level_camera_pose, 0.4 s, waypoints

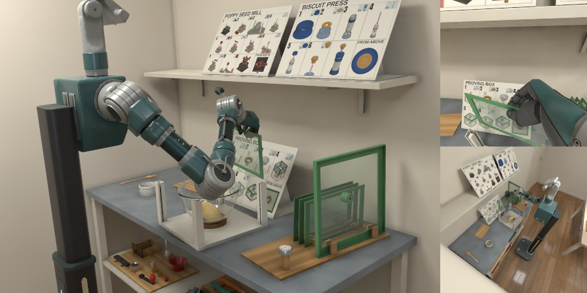R 70 348 1716, -18 76 62, 89 -15 44, 0, tips 15 38 125, 21 53 125, 4 53 126, -12 51 122, -27 54 109. Base. Camera 710, -1 23 97, 100 5 0
R518587679482576562589485544000t500500500i500500500m500500500r500500500l500500500 B500500500

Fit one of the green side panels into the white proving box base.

R513588684475575561583484554000t501508498i500494498m500499500r500499500
